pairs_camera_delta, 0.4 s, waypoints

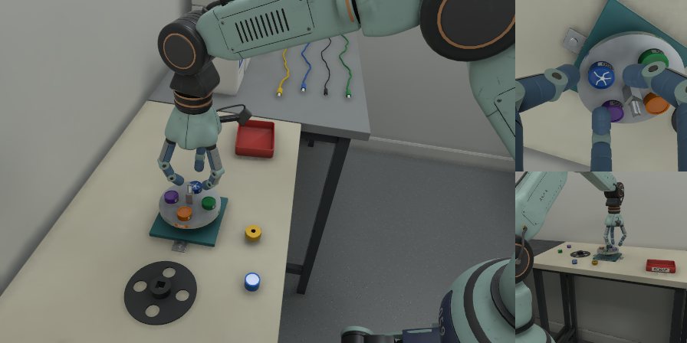R -116 7 699, -9 76 65, -14 63 -76, 41, tips 0 -28 147, 25 14 146, -24 14 147. Camera 547, 8 -76 -65

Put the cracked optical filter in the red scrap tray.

position x=-1 y=+11 z=+9 grip=-19 thumb thumb_x=+0 thumb_y=+6 thumb_z=-1 index index_x=-7 index_y=-4 index_z=-1 middle middle_x=+7 middle_y=-4 middle_z=-2
